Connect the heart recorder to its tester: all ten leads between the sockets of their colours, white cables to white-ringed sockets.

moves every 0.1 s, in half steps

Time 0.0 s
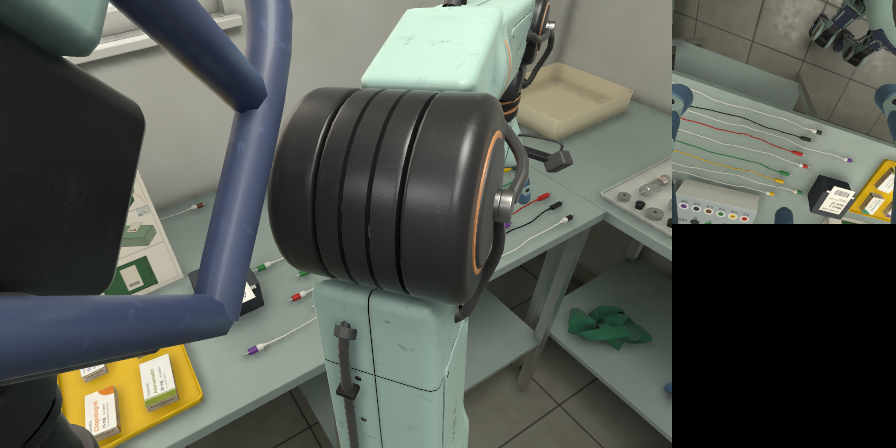C541 R545609378500600501406500465142t500418647i571541647m429541647e510540298

hold
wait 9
B502497501
B506491503
B511483506
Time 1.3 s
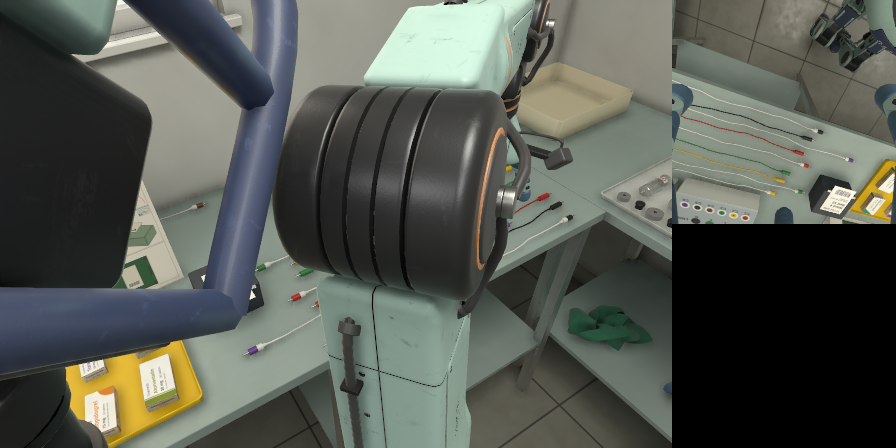C541 R545609379500600501407500464142t500418647i571541647m429541647e511540300

B516476509
B519472511
B519471510
B516475509
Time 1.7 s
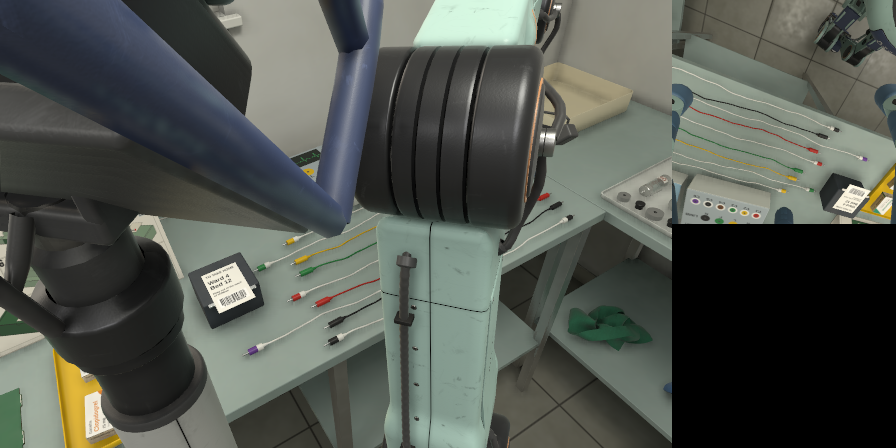C541 R552609393500600501408500461142t500418647i571541647m429541647e519540311

B512481507
B507490504
hold
B500500500
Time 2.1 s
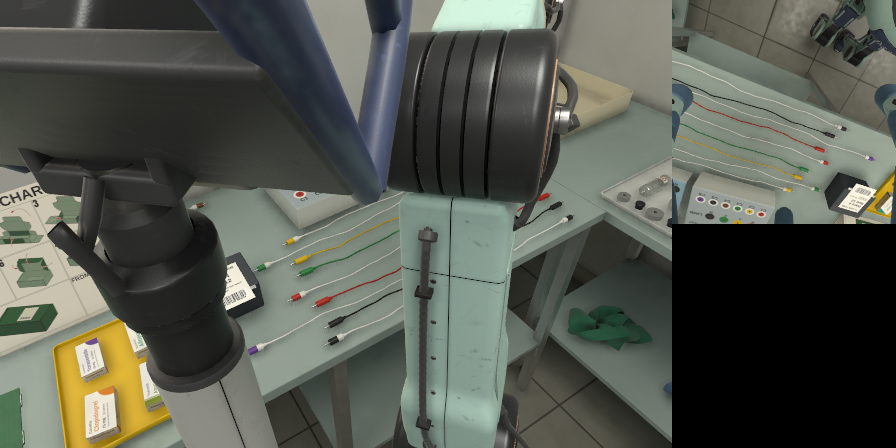C541 R554609397500600501408500460142t500418647i571541647m429541647e522540316

hold
B501498501
B502496501
B503495501
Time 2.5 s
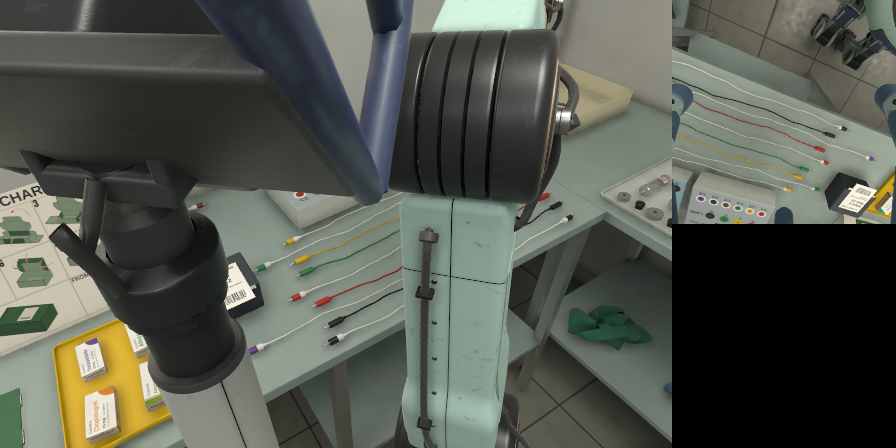C541 R555609398500600501408500460142t500418647i571541647m429541647e523540316

B503495502
B504495502
B504495502
B504494502
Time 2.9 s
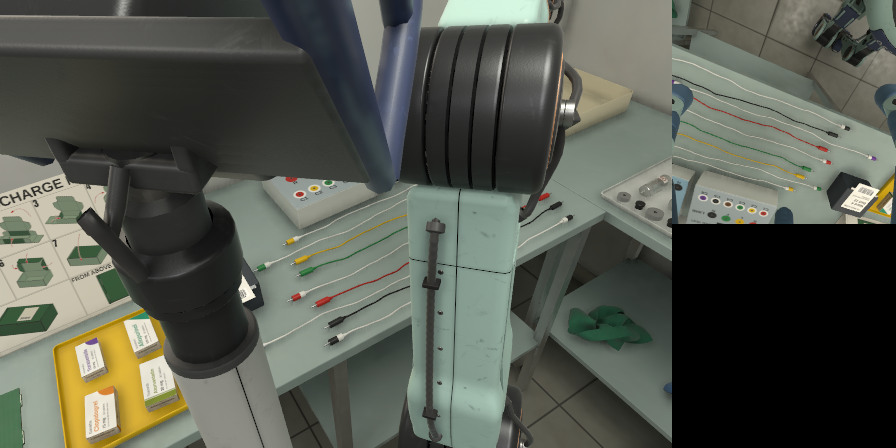C541 R555609400500600501408500460142t500418647i571541647m429541647e524540319

B505493503
B505492503
B505492503
B505492503
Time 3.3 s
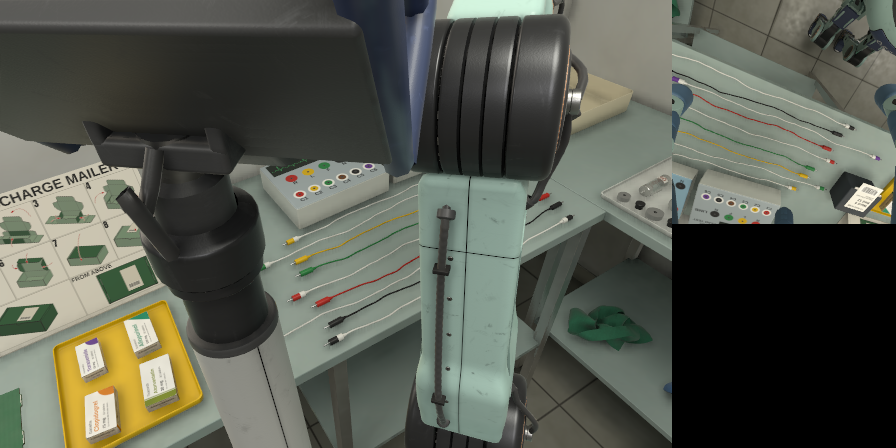C541 R557609404500600501409500459142t500418647i571541647m429541647e526540322

B506492503
B506491503
B506491503
B506491503
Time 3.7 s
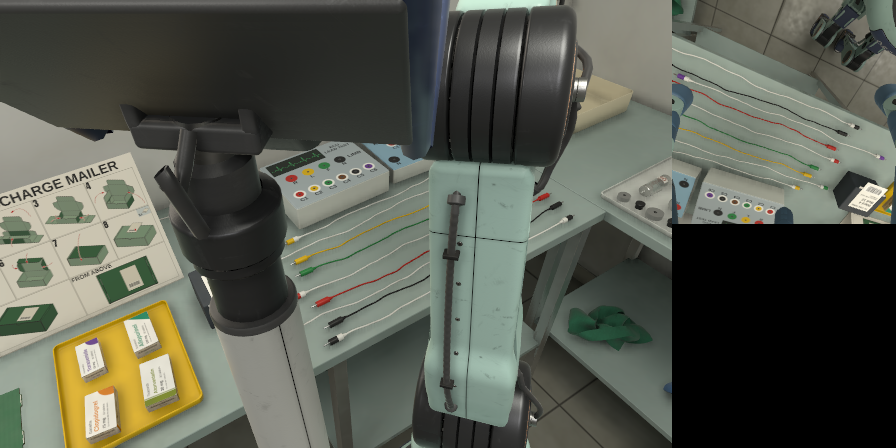C541 R559609408500600501409500458142t500418647i571541647m429541647e529540326

B506491503
B505491503
B505491504
B506491504
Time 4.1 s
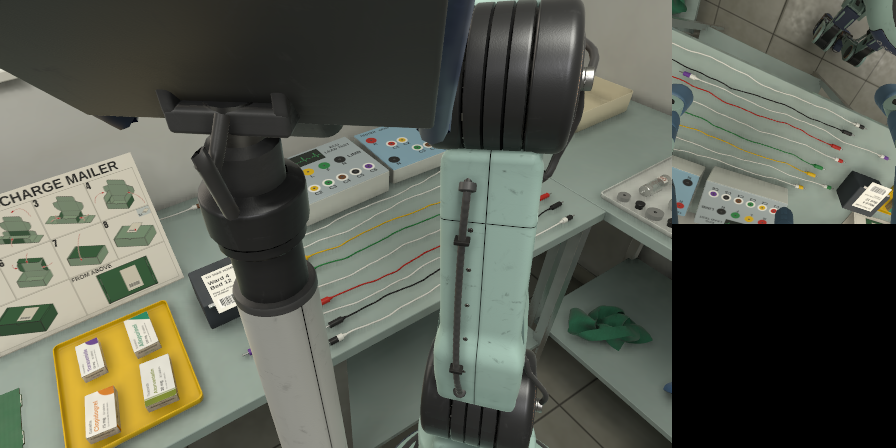C541 R560609412500600501410500457142t500418647i571541647m429541647e531540330

B506492503
B505492502
B505492503
B505493503
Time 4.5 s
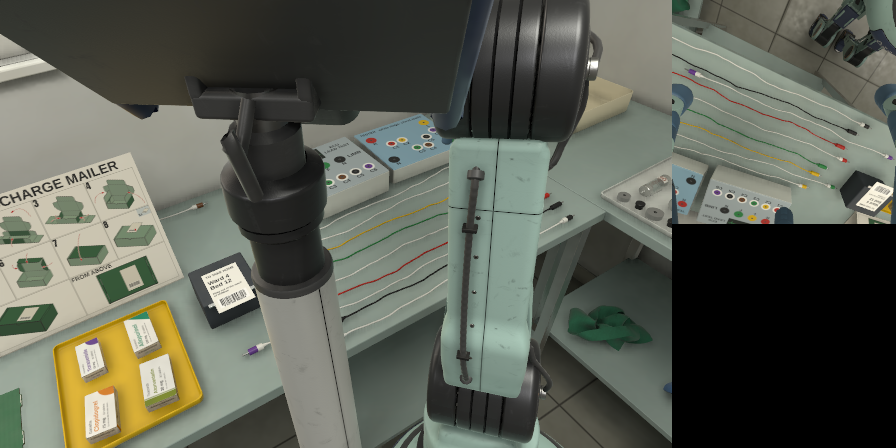C541 R562609416500600501410500456142t500418647i571541647m429541647e533540333

B505493503
B504494502
B503494502
B503495502
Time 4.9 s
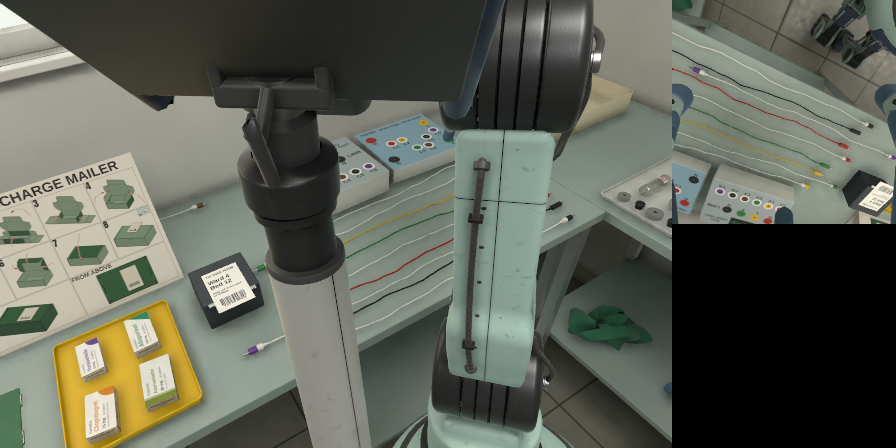C541 R563609419500600501410500456142t500418647i571541647m429541647e535540336

B503496501
B503496501
hold
B501498501
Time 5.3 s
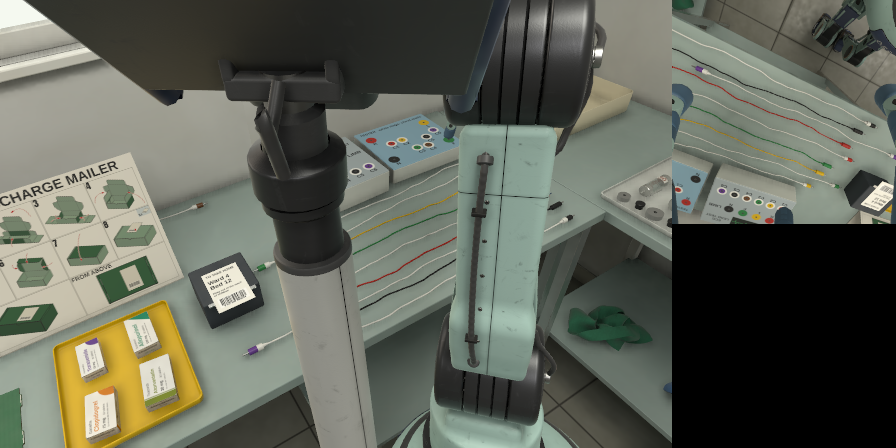C541 R563609421499600501410500455142t500418647i571541647m429541647e536540338

hold
hold
hold
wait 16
B501496501
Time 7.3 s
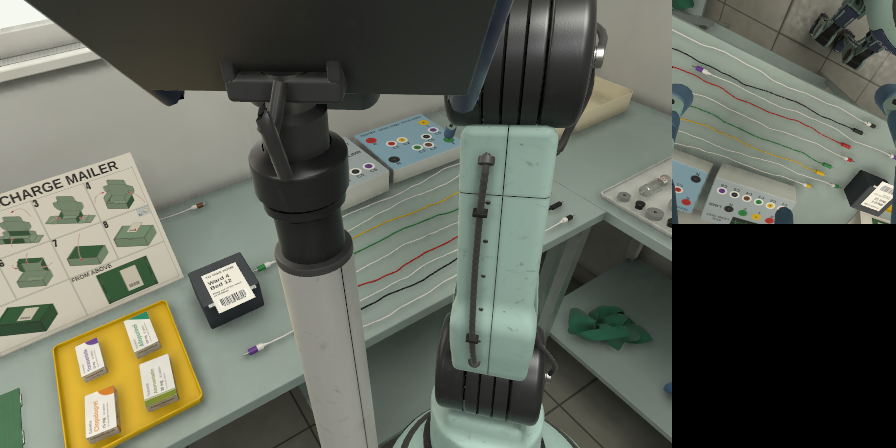C541 R563609421500600501411500455142t500418647i571541647m429541647e536540338

B502489503
B504481504
B506474505
B506471506
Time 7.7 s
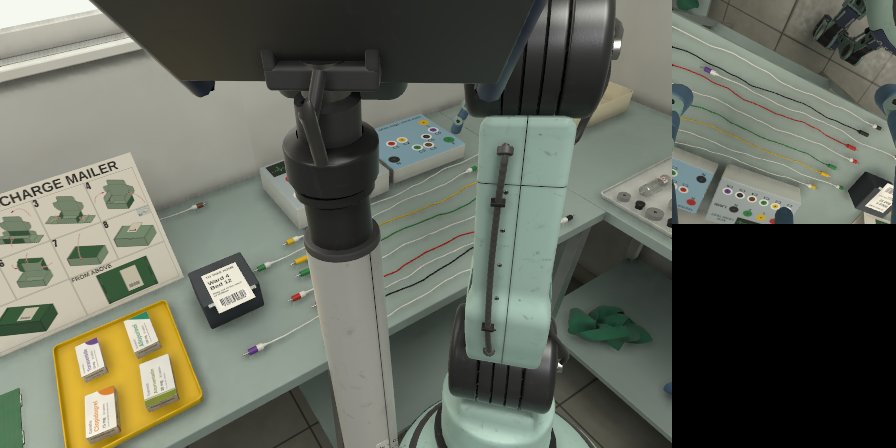C541 R568609425500600501411500454142t500418647i571541647m429541647e542540342

B506470507
B506472507
B505477505
B504484503
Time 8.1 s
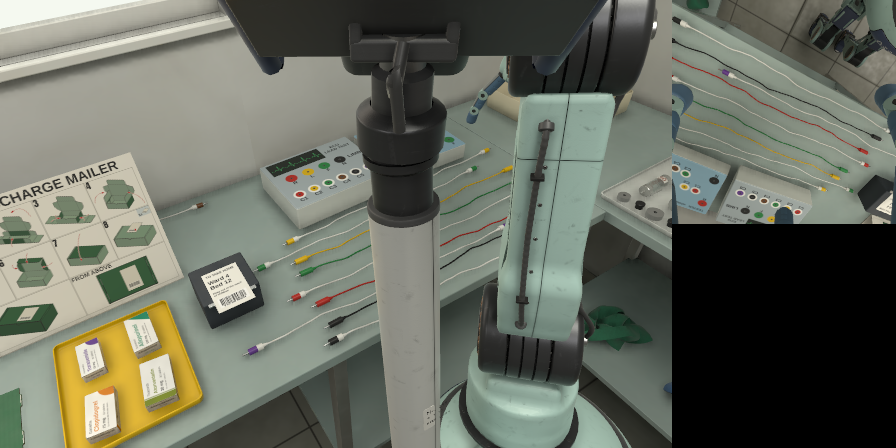C541 R577609434499600501412500453142t500418647i571541647m429541647e552540350

B502492502
B503496502
B507492503
B514483505
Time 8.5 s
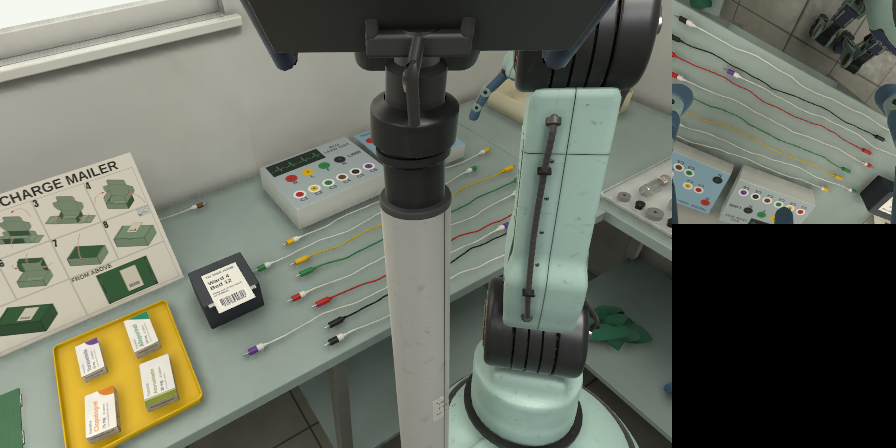C541 R577609436500600501412500452142t500418647i571541647m429541647e554540353

B520475506
B523471508
B524470508
B522472508
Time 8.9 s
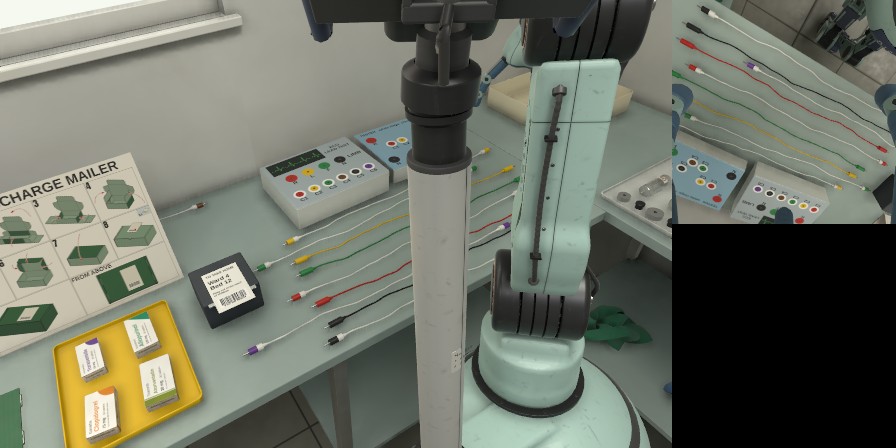C541 R582609452499600501413500450142t500418647i571541647m429541647e560540367

B519477507
B513484505
B506492502
hold
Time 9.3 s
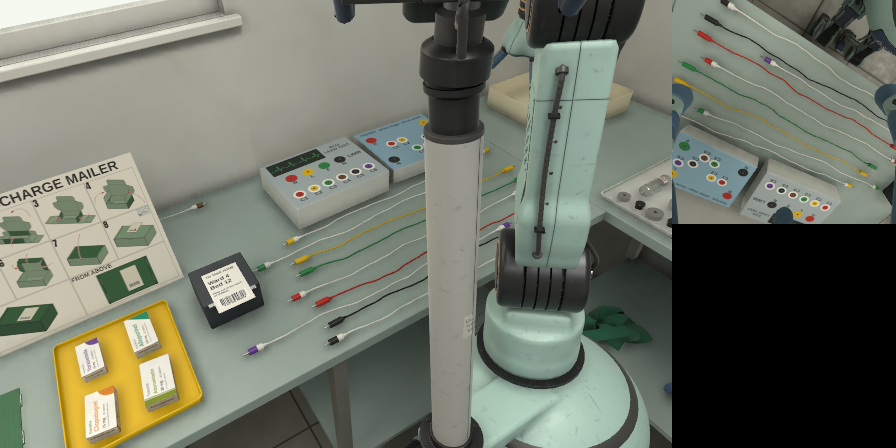C541 R584609462499600500414500449142t500418647i571541647m429541647e563540376

hold
hold
hold
hold
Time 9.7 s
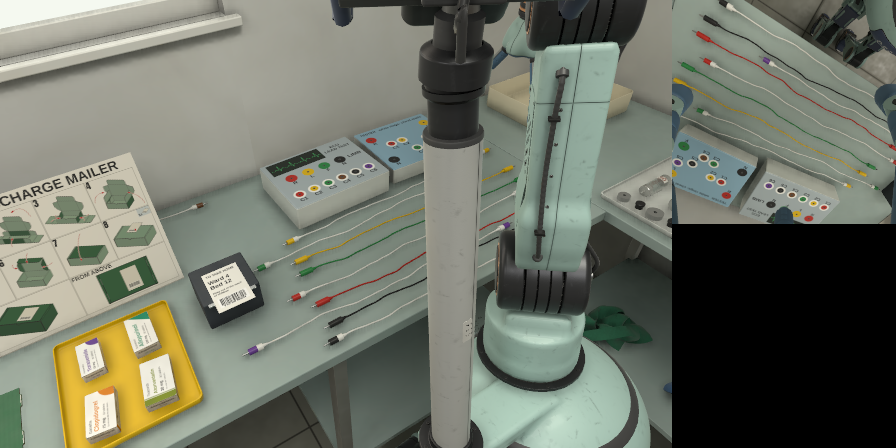C541 R584609460499600501414500449142t500418647i571541647m429541647e563540376

hold
hold
hold
R472510507503514506500t500502500i498499500m502499500
